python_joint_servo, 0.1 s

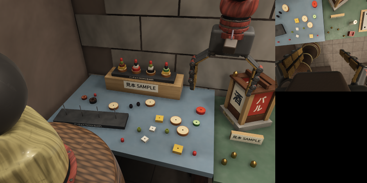R joints 38 11 26 103 0 39 -38, 434 -312 346, 0 0 -100, 0 -100 0, 132. Torso joints 416. Base. Camera -76 -282 685, 75 32 -58, 36 -93 -5
arm.servo_j([0.662, 0.196, 0.455, 1.804, 0.002, 0.685, -0.663])
arm.gripper.move(0.132)
torso.move(0.416)
base.move(0.000, 0.000, 0.000)

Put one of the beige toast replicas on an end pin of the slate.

arm.servo_j([0.656, 0.203, 0.461, 1.803, 0.010, 0.669, -0.664])
arm.gripper.move(0.092)
